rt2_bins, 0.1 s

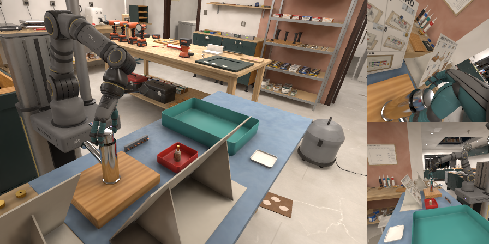R 496 -108 203, -5 -2 -100, 35 -94 0, 62, tips 13 1 104, 20 76 105, 5 76 106. Base. Camera 991 -430 560, -52 72 -47, 79 61 6

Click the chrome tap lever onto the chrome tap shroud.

0 128 128 129 128 128 128 52 128 128 128 128 128 128 128 128 128 128 128 128
